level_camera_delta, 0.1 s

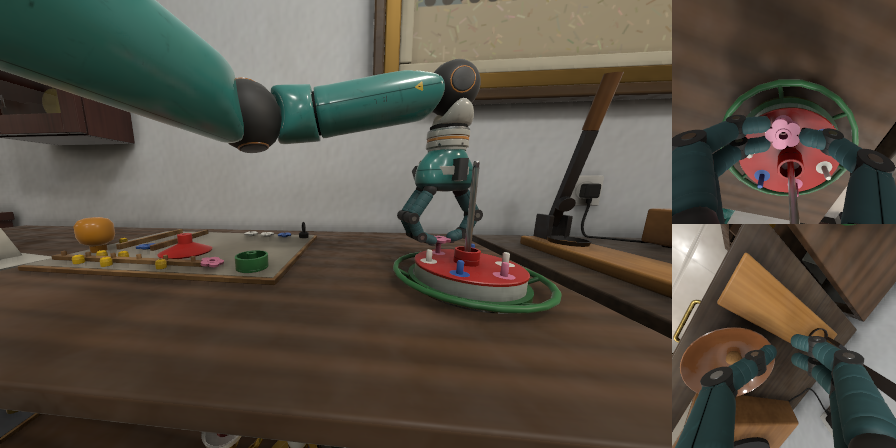R 520 -14 294, -13 92 38, -53 -39 75, 15, tips 0 -17 145, 12 16 147, -12 16 147. L 171 95 361, 0 100 1, 99 0 16, 27, tips 0 24 129, 12 -21 130, -12 -21 131. Base. Head 31 10. Camera 146, 0 17 99, 100 0 0

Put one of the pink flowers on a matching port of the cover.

R500500500500500500499t500500500i500500500m500500500 L500504500500500500497t500499499i500502499m500502499 B500500500 E499500
